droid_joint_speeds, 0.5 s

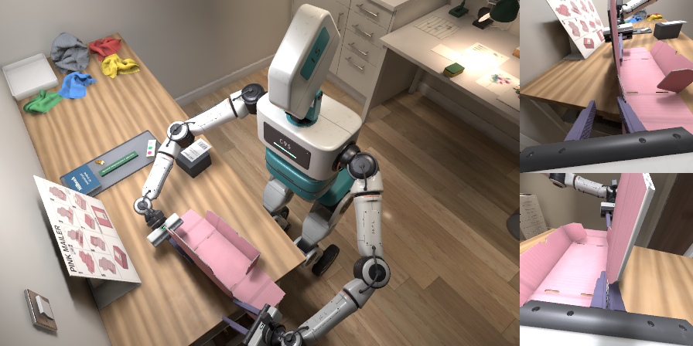R joints 73 29 -92 52 -29 64 -93, 576 -52 28, -4 88 -47, 100 3 -4, 3. L joints 59 43 -64 58 -50 66 -86, 599 182 28, 18 -85 -50, -98 -20 0, 50. Torso joints 299. Base. Camera 702 454 1157, -41 -43 -81, -70 72 -3

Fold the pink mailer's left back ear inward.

[0.00, 0.00, 0.00, 0.01, 0.00, 0.00, 0.00, 1.00, 0.03, -0.17, -0.06, 0.08, -0.07, 0.09, -0.01, 0.69, 0.000, 0.000, 0.000, 0.000]
